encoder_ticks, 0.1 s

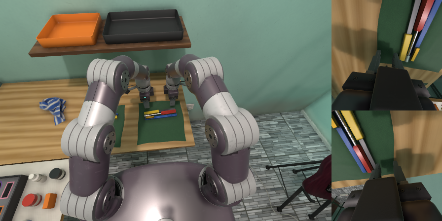R joints -12 33 34 66 0 46 -78, 521 -93 797, 1 0 -100, 100 0 1, 37. L joints -17 43 15 77 0 45 -73, 517 52 797, -1 0 -100, -100 0 1, 35. Torso joints 598. Base. Head -6 56. Camera 14 -7 1461, 55 -5 -83, -10 -100 0
1914,2426,2435,2803,2050,2568,1159,37,1858,2540,2221,2923,2048,2560,1214,35,598,0,0,2048,1984,2687

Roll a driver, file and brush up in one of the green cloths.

1914,2438,2440,2800,2050,2555,1159,37,1860,2561,2221,2908,2049,2554,1213,35,597,0,0,2048,1985,2686
